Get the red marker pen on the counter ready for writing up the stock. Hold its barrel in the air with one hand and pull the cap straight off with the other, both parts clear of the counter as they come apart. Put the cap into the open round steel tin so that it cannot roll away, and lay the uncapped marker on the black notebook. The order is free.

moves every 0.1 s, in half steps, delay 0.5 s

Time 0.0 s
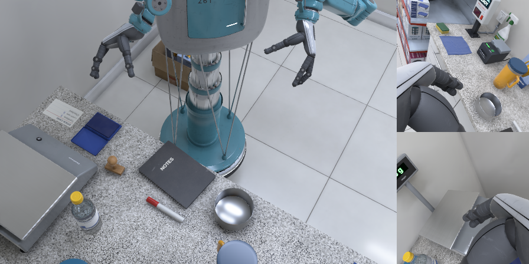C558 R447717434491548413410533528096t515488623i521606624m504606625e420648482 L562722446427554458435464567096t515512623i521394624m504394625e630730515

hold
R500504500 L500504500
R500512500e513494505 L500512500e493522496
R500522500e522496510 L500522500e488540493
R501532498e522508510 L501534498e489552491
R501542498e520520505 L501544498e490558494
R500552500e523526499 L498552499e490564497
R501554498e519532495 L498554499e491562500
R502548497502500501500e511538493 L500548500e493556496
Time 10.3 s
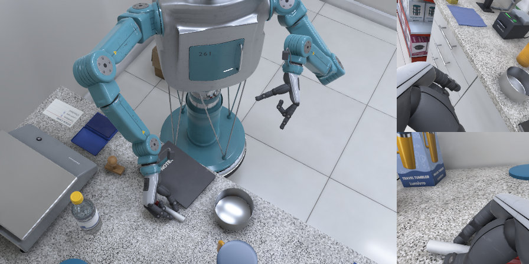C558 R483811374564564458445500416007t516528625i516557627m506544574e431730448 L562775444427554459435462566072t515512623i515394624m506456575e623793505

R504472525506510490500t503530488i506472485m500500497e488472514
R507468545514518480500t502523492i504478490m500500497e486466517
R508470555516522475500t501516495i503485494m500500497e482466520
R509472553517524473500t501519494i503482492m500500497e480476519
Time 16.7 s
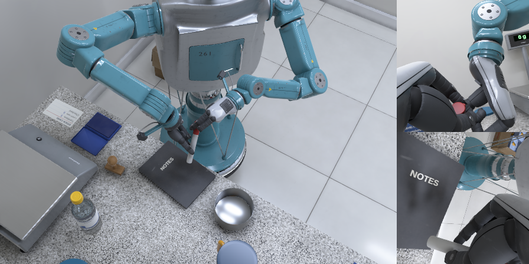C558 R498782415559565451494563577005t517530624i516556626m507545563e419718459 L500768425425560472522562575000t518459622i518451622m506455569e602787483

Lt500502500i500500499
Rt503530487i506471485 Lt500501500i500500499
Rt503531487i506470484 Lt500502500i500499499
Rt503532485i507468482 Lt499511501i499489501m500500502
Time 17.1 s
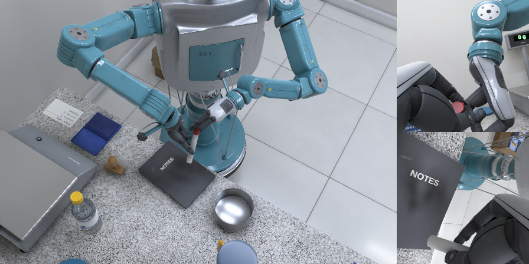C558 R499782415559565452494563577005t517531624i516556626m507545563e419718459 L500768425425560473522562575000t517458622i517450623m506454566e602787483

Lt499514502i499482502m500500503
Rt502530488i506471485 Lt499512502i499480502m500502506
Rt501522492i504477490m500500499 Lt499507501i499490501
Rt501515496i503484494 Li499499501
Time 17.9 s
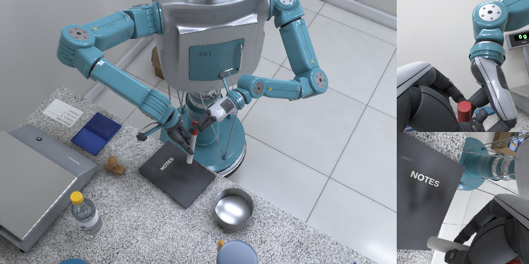C558 R498782415558565452494563578004t517531624i516556626m507545563e419718459 L501768425425560472522562575016t516474624i516430625m506455571e602787483

L505496503
hold
hold
hold
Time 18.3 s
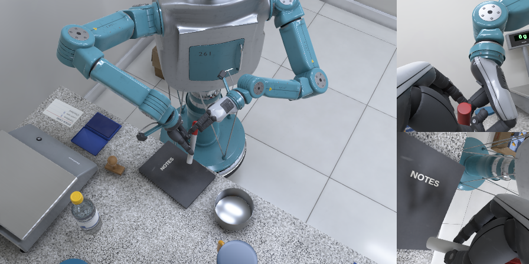C558 R498782415559565452494563578005t517530625i517556626m507545562e419718459 L501768425425561472522562575020t516477624i515428626m506456574e602787483

L503506495503498499500t499499500i500503499
L506510490t500493499i501509498m500500499
Lt500496500i500505500m500500501
Lt500497501m500500501
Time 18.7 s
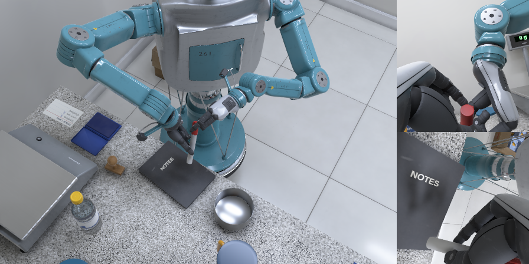C558 R498782415559565452494563578005t517530625i517556626m507545562e419718459 L502767426425561472522562575020t516477624i515428626m506456574e603786484

Lt500498501i500502501
Lt500497500i500504500
Lt500495500i500505500
Lt500495500i500505500
Lt499495500i500505500
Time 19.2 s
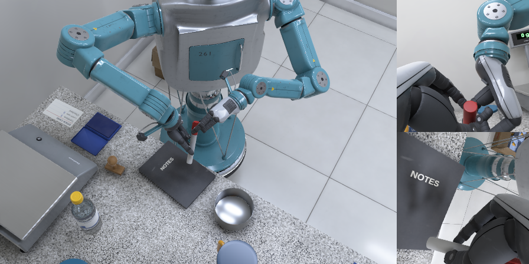C558 R498782415559565452494563578005t517530625i517556626m507545562e419718459 L503768424426561472521561576012t515473624i516434625m506456573e603787484

Lt500495498i501506498
Lt501482494i503517493m500500497
Lt503471488i505527487
Lt504467485i506530485m500500497
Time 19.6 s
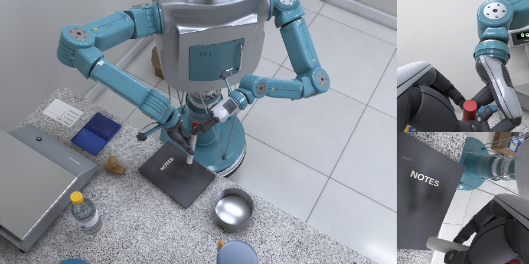C558 R498782415559565452494563578005t517530625i517556626m507545562e419718459 L503768424426561472521561576008t516470624i516437625m506456574e603787484

L500500500m500500497
Lt504475490i504524490m500500497
Lt503483494i503517494m500500497
Lt502486496i502514495m500500497
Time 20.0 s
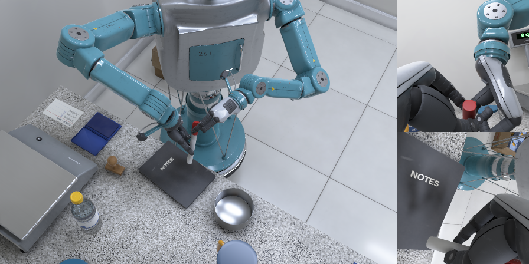C558 R498782415559565452494563578005t518530625i517556626m507545562e419718459 L503768424426561472521561576005t515468624i516441625m506456574e603787484

Lm500500497
Rt500516495m500500501 Lm500500497
L501496503
L502492505t502485495m500500497
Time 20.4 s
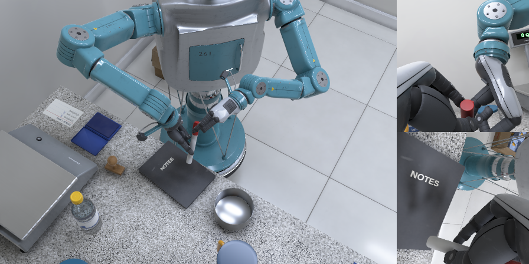C558 R498782415559565452494563578005t518530625i517556626m507545562e419718459 L503768424426561472521561576003t515466624i516441625m506456570e603787484

L503490506
Rt501519494i503481492 L503488506t503481493i503517493m500499498
Rt502523492i504478490 L502488508t504478492i504520492
Rt502526490i503475488 L501486507t504475490i504523490
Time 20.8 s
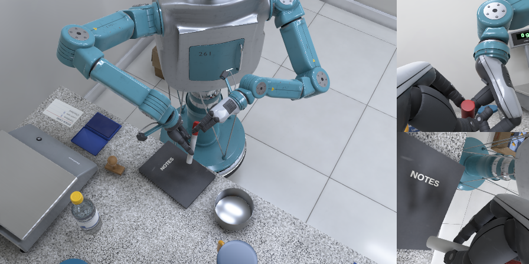C558 R498782415559565452494563578005t517530625i517556626m507545562e419718459 L503768424426561472521561576004t515467624i516441625m506456565e603787484

Rt502529488i504472486 L502494504t503482494i502516494
Rt501522492i504479491m500500499 L501496503t503486496i499514495
Rt500515495i503485494
Li501514495
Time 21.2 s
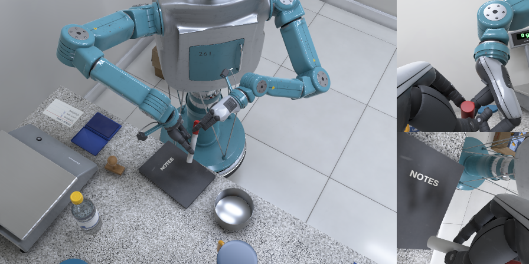C558 R498782415559565452494563577005t517530625i518556626m507545563e418718459 L503767425426561472521561577004t514467624i516441625m507456563e604786484

hold
Rt500516495
L502498501
L503490506
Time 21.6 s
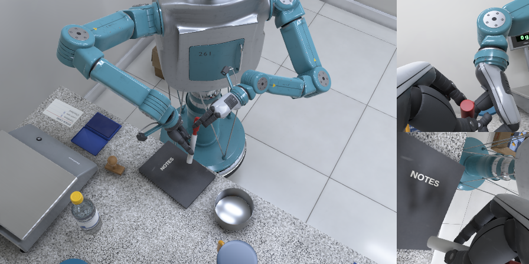C558 R498782415559565452494563578005t517531624i516556626m507545562e419718459 L504765426426561472521561576004t515467624i516441625m507455563e604786483

L504482514
L506472522
R500500500497498501500 L509468521502500501500
R497504498488492505500 L515484502506496501500
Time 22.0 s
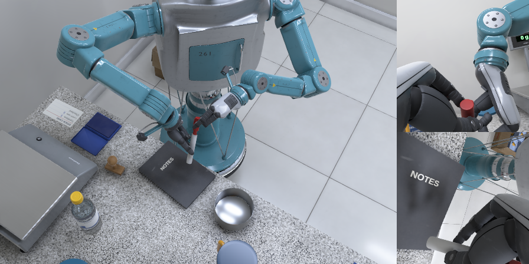C558 R498782415559565452494563578005t517530624i517556626m507545562e419718459 L504765426426561472521561576004t516467624i516441625m507455562e604786483

R494508499476484510500 L521504475509494500500
R492510498470480513500 L527518456513490501500e513488498
R492510498468480512500 L532522447518488501500
R492510498470480513500t503516496m500500501 L536524444518488501500
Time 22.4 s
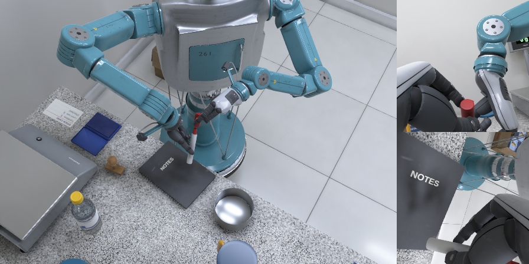C558 R498782415559565452494563578005t516530624i517556626m507545562e419718459 L504761429426561472521561576004t516467624i516440625m507455562e605784483

R493510496469480515500 L537522443518488501500
R493512496471480516500 L536524440518488501500
R491512495471480516500 L536524440520486502500
R489512496472480517500 L536524440520486502500
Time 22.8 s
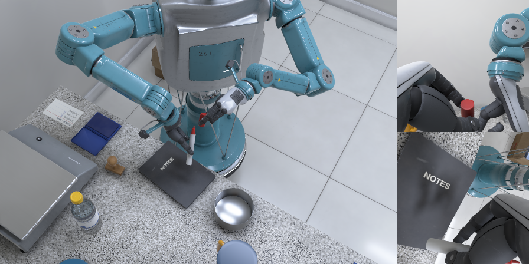C558 R497783414560561448483573566005t516530624i517556626m507545562e418716460 L509761425427562473517556581004t516467624i516440625m507455562e607782483

R490512497472480517500 L538524441518486501500
R491512495472480517500 L538524441518486501500
R490512494473480519500 L537524443518488501500
R490512494473480519500 L535524442518488501500
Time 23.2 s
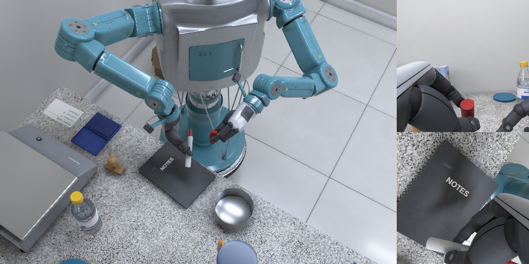C558 R496785413562555444467583545005t517530625i517556626m507545563e418714462 L516766413428565475510544589004t516467624i516440625m507455562e608780482

R491514495476480518500 L536526440518486501500
R492514493476478518500 L535528442520486502500t501484494i503516494e484476484
R489512491478478519500 L532530443518486501500t501480493i503519493
R490512494478478519500 L528534447518486501500t502477491i504522491
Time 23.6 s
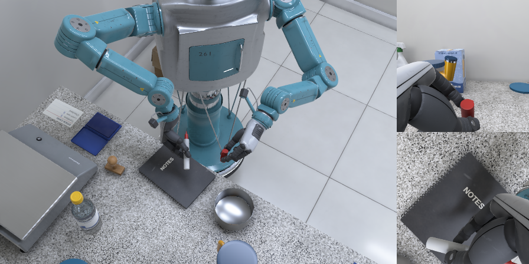C558 R494788412564551443452585521005t517530625i517556626m507545563e419712462 L524771401430568478500531595004t516467624i516440625m507455562e607777480

R490512494478478519500 L523540451518488501500t502475490i505525489
R492512493479476520500e497516494 L513540461514490499500t503472487i505528486
R492512493479476520500e494516494 L504538472512490500500t503469486i505531484
R492510493480476519500 L497532485509492500500
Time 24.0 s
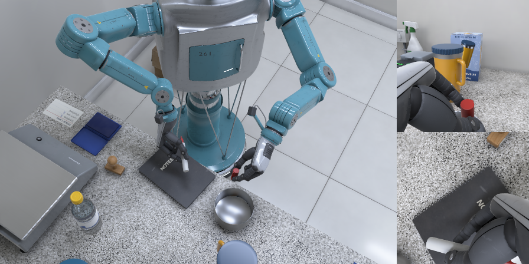C558 R492791411566549444439579497005t517530625i517556626m507545563e421711462 L532777388431570481491518598004t516467624i516440625m507455562e604773477

R491508495480476519500 L495522493506494501500t503476490i504525488
R491508495482474520500 L495512497t502484494i502518493m500499499
R492510493482474520500 L498506499t502487496i501514495
R495508493483472518500
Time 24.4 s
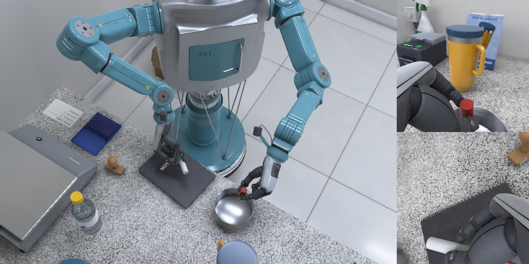C558 R490794410569551448430565471005t517530625i517556626m507545563e420714460 L537786377432572485482504598003t516465624i516441625m507455562e596770473

R494508494485472519500 Lm500501501
R494504494485472519500
R494504494485472519500
R496504495486470517500e487506507
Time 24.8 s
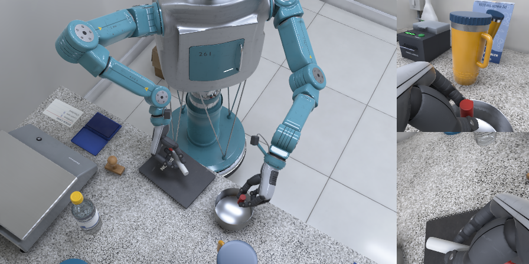C558 R488795409570553453429551452005t517530625i517556626m507545563e420714460 L536790376432572485479500598003t515466624i516441625m507455562e594770472

R496504495486470517500e492498507
R498504496486468517500e502492504
R500502496487468515500
R498500495487468515500t502516495e504486505
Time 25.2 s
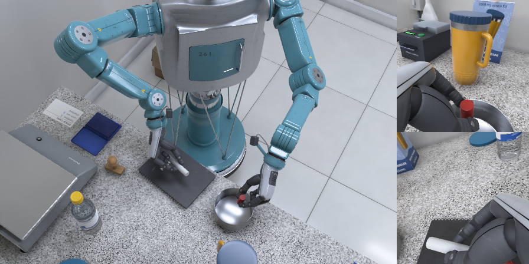C558 R487797408572558461435534432005t517530625i517556626m507545563e419715460 L536790376432572485479500598004t515467624i516441625m507455562e594770472

R497502498487468515500e504488505
R499500497486466513500t503518494i502483493e502490504
R499500497487468511500t502516495i501484494
R498500499493480508500
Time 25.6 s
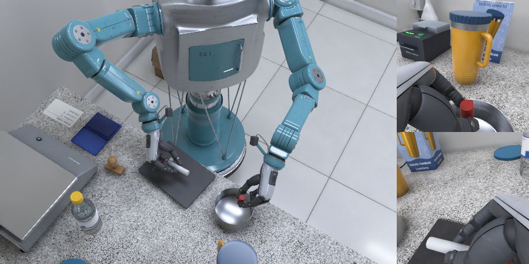C558 R486798407571564471449519416005t517530625i517556626m507545563e418715461 L536790376432572485479500598004t515467624i516441625m507455563e594771472

R498502499498494503500
Ri503484494
hold
L497502501
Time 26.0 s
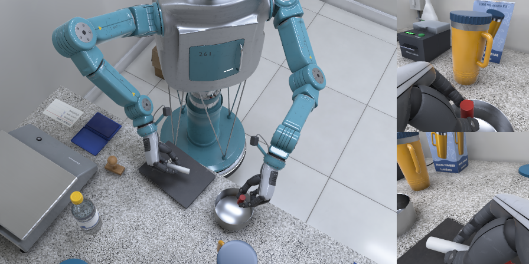C558 R486799407570569482473503404005t518531625i517556626m507545563e418712463 L536790376432572485479500598004t515467624i516441625m507455563e594770472

R502510501 L488516498
R504522500 L475534495
R505526498 L467548493
R505524498 L466550495
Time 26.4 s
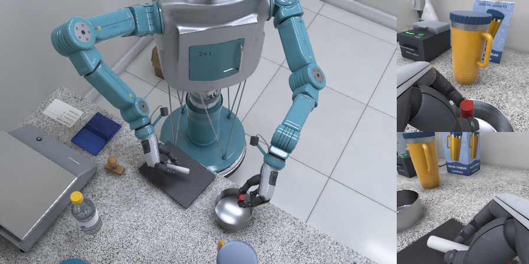C558 R486799407569571485478501402005t518531625i516557626m507545563e418713463 L536791376432572485479500598004t515467624i516441625m507455563e594770472

R504520500 L468548496
R504518500 L470542497t503485495
R503514499 L475534495e477498496
R501510498 L481528496e485492494
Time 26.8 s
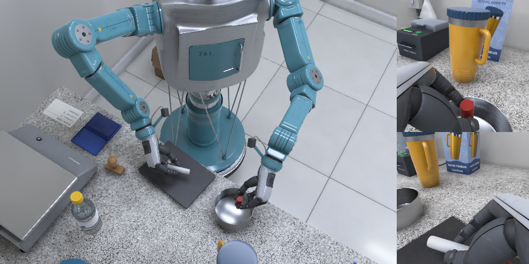C558 R486801407569571485478501403005t518531625i516557626m507545563e418714461 L534794375432572485479500598004t515467624i516441625m507455563e591771472

R500508500t500515495 L488518498e490492494
R500508500 L491512500e493494496
Le497498498
hold
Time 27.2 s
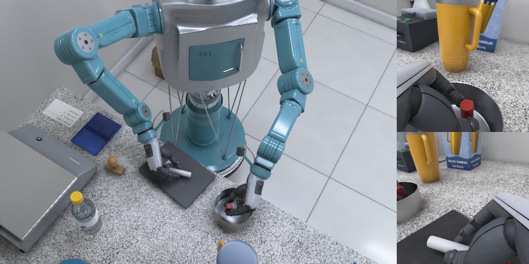C558 R487806406569571485478501403005t518531625i516557626m507545563e419718459 L527804374432572485479500598004t516467624i516441625m507455563e584774472

L500504500501500498500t501482494i503517494
Rt501517495i503482493 Lt501479492i503520492
Rt500515496i502485495 Lt501483494i503516494
Rt500505499i500495499 Lt500494498i501506498
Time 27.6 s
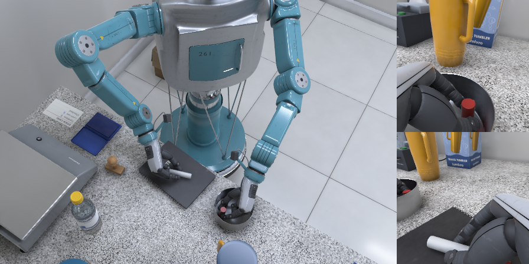C558 R488807406569571485478501403005t518531624i516557626m507545563e420719458 L523808374432572485479500598004t517467624i516441625m507455563e582773471

Rt500499500i499501500 Lt500501500i500499500
Ri500502500 Lt500501500i500499500
Rt500499500i500503500 Lt500502500i499498500
Rt501499500i500503500 Lt500502500i499498500
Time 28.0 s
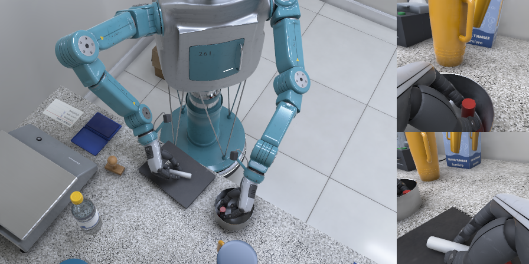C558 R488808406569571485478500403005t517530624i517556626m507545563e420720458 L523808374432572485479500598003t517467624i516441625m507455563e581772471

Rt500495500i499509500m500500502 Lt500506500i500494500m500500502
Rt499490499i499517499m500501504 Lt499505500i500494500
Rt498493499i498518499m500499506 Lm500501507
Rt498497500i498515499m500499503 Lm500501504
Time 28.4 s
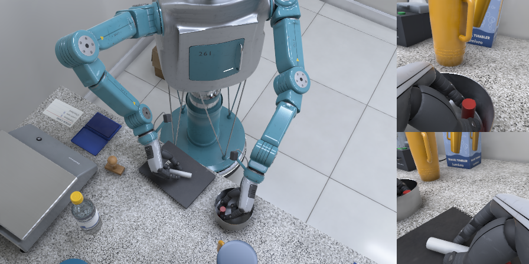C558 R488807406569571485478500403008t517528625i516557626m507545563e420720458 L523808374432572485479500598006t517469624i516439625m507455563e581773471

Rm500498506 Lm500501507
Rt499503500i500500501m499499506 Lm500500505
R500498500t499496500i500503501 L501498498t499500500m500500505
R496478502t498493500i500505501 L513482501
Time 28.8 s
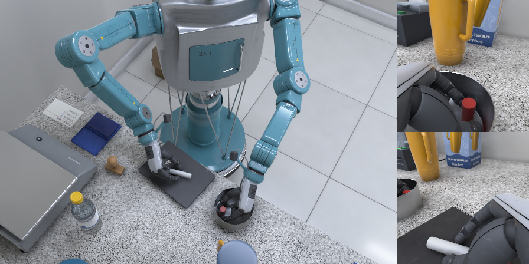C558 R488808406569571485478501403020t517521624i516567625m507545566e419720458 L523809374432572485479500598015t516474624i515433625m507455565e581773471

R492452507t499493500 L527462506t500503500i500497500
R483424518t500497500i500501500 L542440510t500508500i500491500
R476410530e489418568 L549426514t500511500i500489500
R472410537e490418579 L552420522t500508500
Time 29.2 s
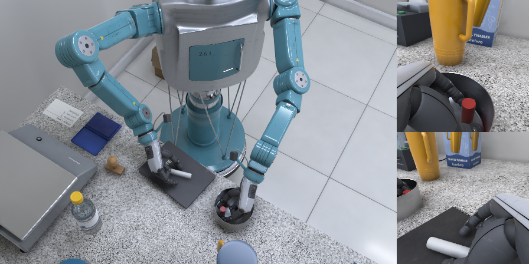C558 R488807406569571485478501403025t516520625i515576624m506543572e419720458 L523809374432572485479500598015t516475624i515432625m507457572e581773471

R474420538i500499500 L549420535i500497500
R480438532 L540428543
R485458522 L529440546
R494480510 L521456537e545484514
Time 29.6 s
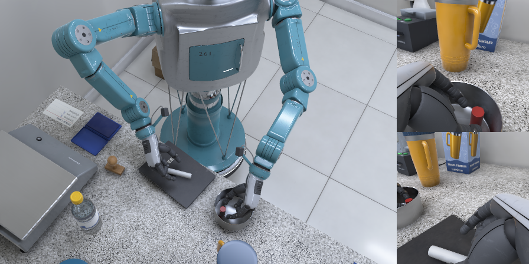C558 R485798408569571485478501403033t515514625i515581625m506543574e417712464 L529801375432572485478500598020t515478624i515428625m507457574e588771472

L513470526
R500500500 L507486513
hold
L500500500
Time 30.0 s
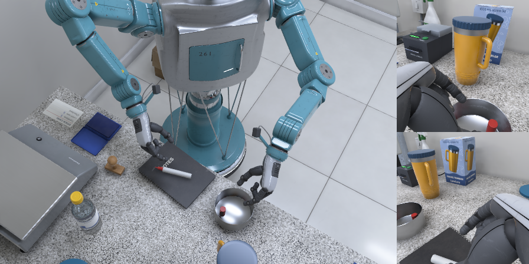C558 R480782416569571484478500403033t515514625i515580625m506543574e415697480 L539785382433572485478500598032t515485624i515421625m507457574e602768474

hold
hold
hold
hold
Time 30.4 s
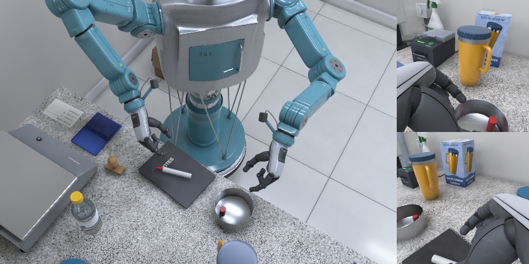C558 R479779417569571485478501403033t515514625i515579625m506543574e415695483 L542778388432572485478500598032t515486624i515421625m507457574e609765476

hold
hold
hold
hold
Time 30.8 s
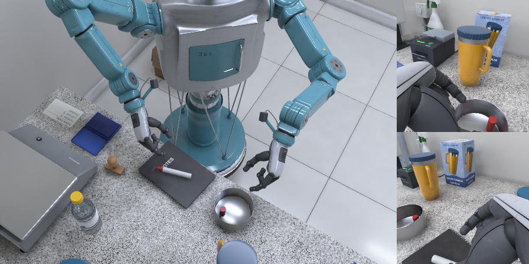C558 R479779417569571485478501403033t515514625i515579625m506543574e415695483 L542778388432572485479500598032t515486624i515421625m507457574e609765476

hold
hold
hold
hold
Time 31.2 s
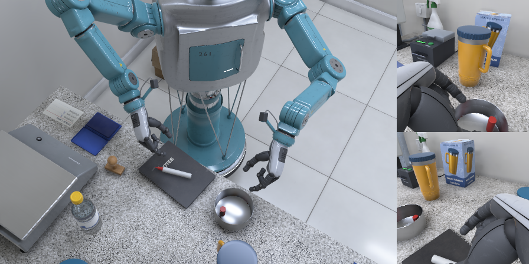C558 R479779417569571485478501403033t515514625i515579625m506543574e415695483 L542778388432572485479500598032t515486624i515421625m507457574e609765476

done
